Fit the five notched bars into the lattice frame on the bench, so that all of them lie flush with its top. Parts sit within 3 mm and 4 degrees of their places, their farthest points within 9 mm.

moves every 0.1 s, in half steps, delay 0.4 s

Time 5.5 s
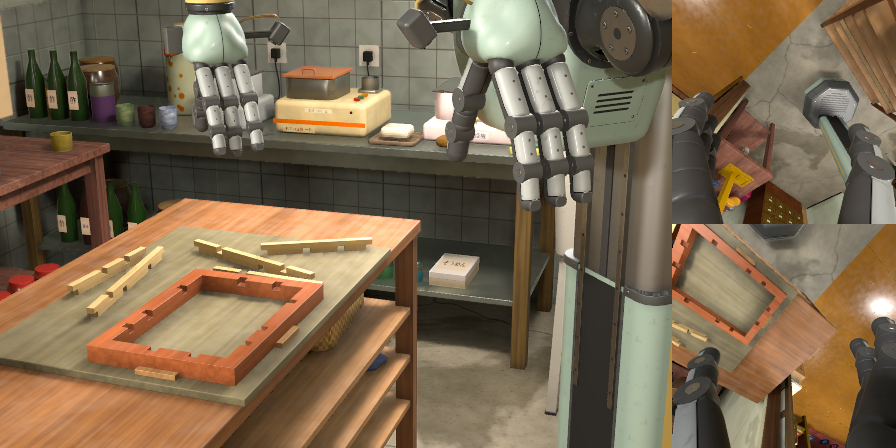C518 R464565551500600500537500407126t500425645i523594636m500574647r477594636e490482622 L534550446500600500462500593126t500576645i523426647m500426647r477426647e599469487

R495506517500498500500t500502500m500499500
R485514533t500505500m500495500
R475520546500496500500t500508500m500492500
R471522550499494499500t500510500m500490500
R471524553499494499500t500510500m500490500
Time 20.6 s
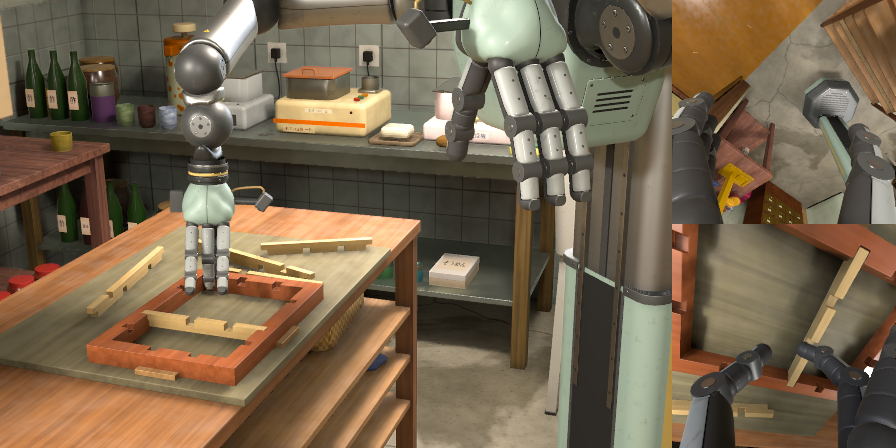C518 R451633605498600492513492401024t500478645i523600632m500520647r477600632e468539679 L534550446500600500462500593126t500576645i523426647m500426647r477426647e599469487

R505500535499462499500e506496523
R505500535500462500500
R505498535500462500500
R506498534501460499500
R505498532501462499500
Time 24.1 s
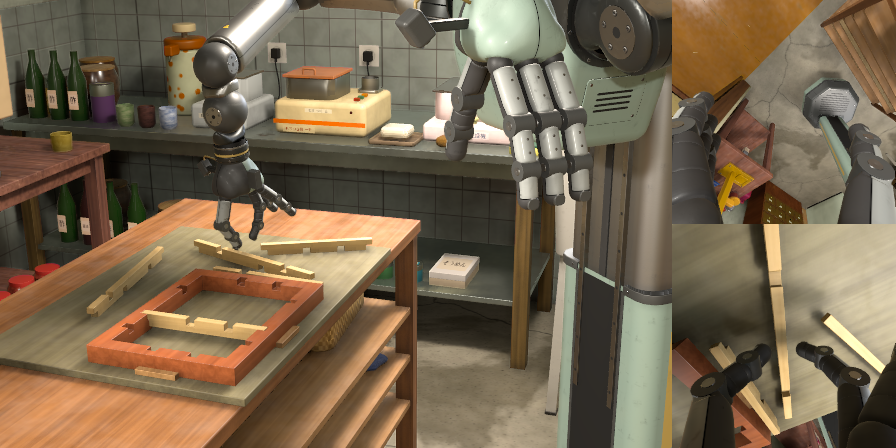C518 R458638666509599509564488576024t500478645i523603629m500520647r477603629e487532713 L534550446500600500462500593126t500576645i523426647m500426647r477426647e599469487

R503500497
hold
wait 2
R500510503
R499522504501500501500
R500528503
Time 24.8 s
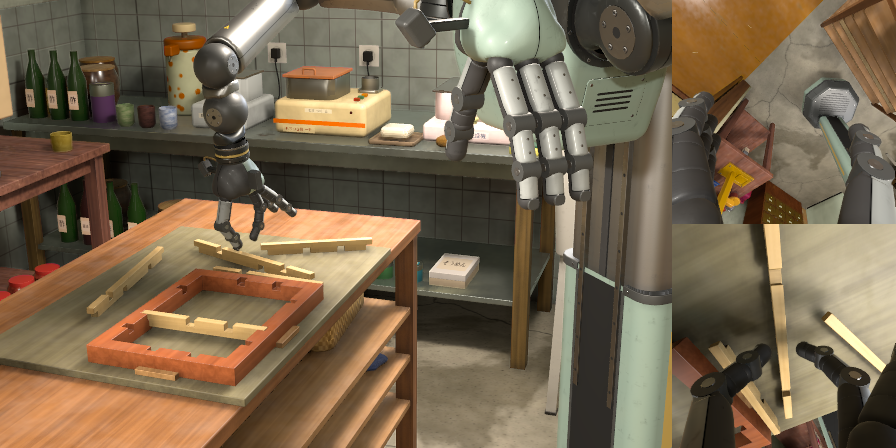C518 R459639665509599509565487575024t500478645i523603629m500520647r477603629e487533713 L534550446500600500462500593126t500576645i523426647m500426647r477426647e599469487

R501528501
R501524501
R501518501499502501500
hold
hold
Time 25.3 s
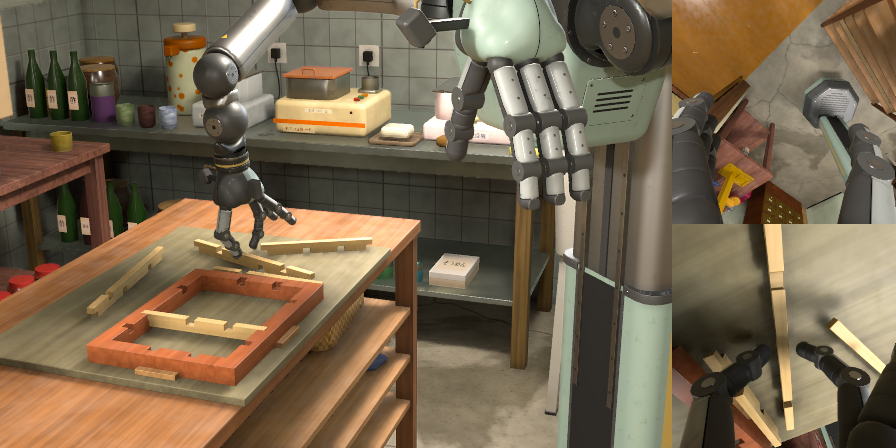C518 R458644666508599510565487575024t500478645i523603629m500520647r477603629e485535711 L534550446500600500462500593126t500576645i523426647m500426647r477426647e599469487

R503498500
hold
Rt500502500m500498500
R500500500t500506500m500495500
R500502500m500495500
Rt500506500m500495500
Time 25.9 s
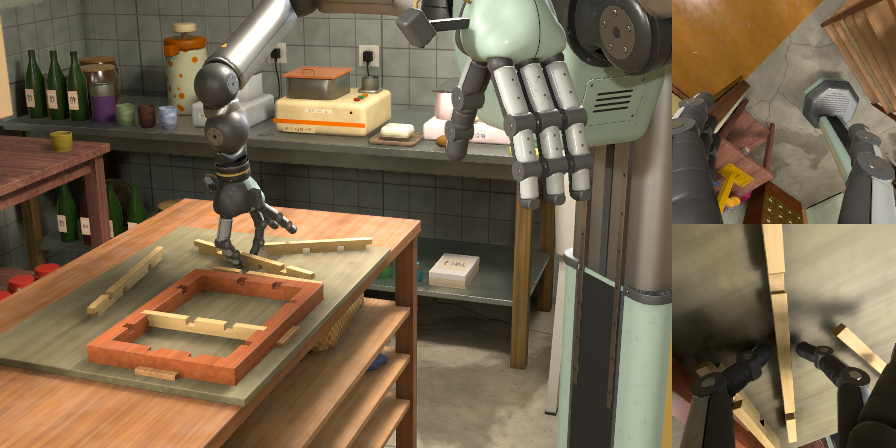C518 R458647666508599509565488575024t500478645i523603629m500520647r477603629e485535711 L534550446500600500462500593126t500576645i523426647m500426647r477426647e599469487

Rt500506500m500494500
Rt500508497i500498502m500488495r500498502
R503496500t500517492i500494505m500474487r500494505
R503484500t500521489i500494505m500469482r500494505
R503470500t500519491i500494505m500472485r500494505
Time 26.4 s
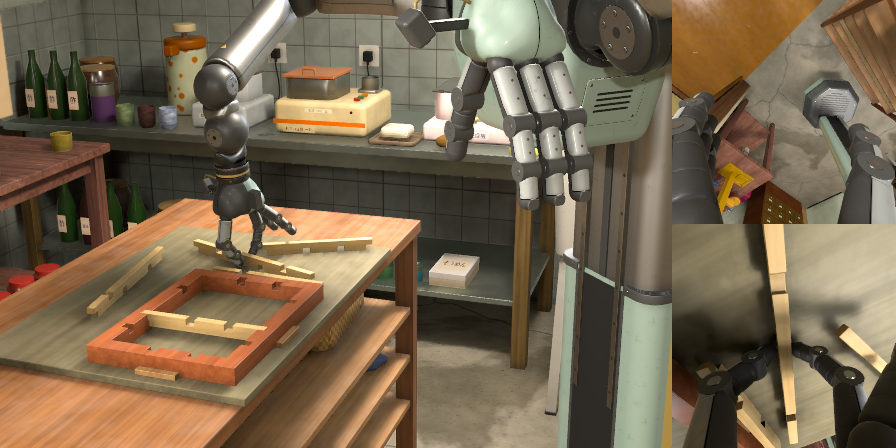C518 R458647666508599509565488575012t500484645i523603629m500514647r477603629e485536711 L534550446500600500462500593126t500576645i523426647m500426647r477426647e599469487

R500452494500502500500i500494505r500494505
R498442484500508500500i500494505r500494505
R495450459500518500500i500493505r500493505
R493468435500530500500e465486458
R489484428500534500500e459488447
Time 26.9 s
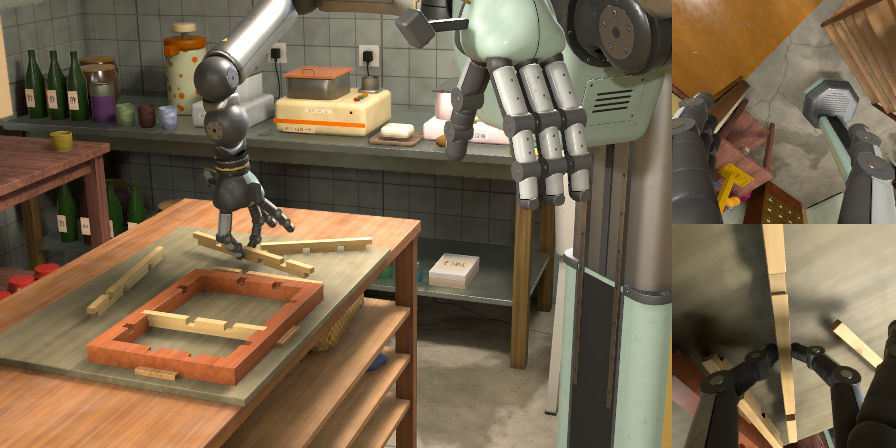C518 R458641665508599509566488574007t500487644i523596635m500512646r477596635e486534712 L534550446500600500462500593126t500576645i523426647m500426647r477426647e599469487

R490494432499536501500i500498501r500498501
R492498436499536501500i500498501r500498501
R493498444499536501500i500497502m500473486r500497502
R493498446499536501500i500496502r500496502
R495498448499536501500
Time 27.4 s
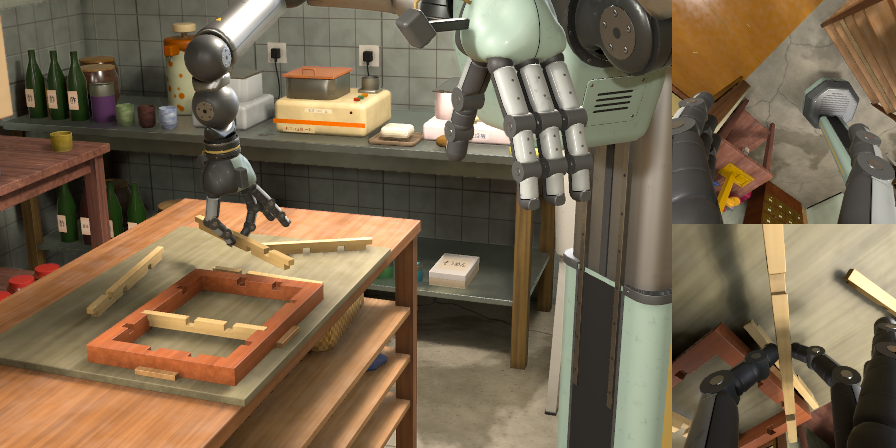C518 R456634651509599507581488558007t500487644i523589640m500512646r477589640e481531705 L534550446500600500462500593126t500576645i523426647m500426647r477426647e599469487

R492496448499536501500
R493498446499536501500t500517492i500498501r500498501
R493498446499534501500i500497501r500497501
R493498446499534501500
R492496448499536501500
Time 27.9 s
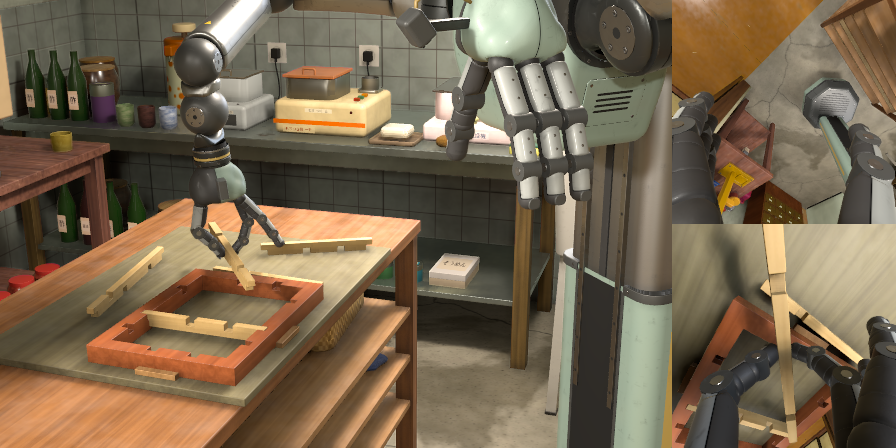C518 R453633634510600503597490524007t500487644i523583643m500512646r477583643e473532693 L534550446500600500462500593126t500576645i523426647m500426647r477426647e599469487

R493496444500536503500i500497501r500497501e482500452
R492498436501536501500
R492500434500534500500
R492506436499532501500
R490512441500526503500
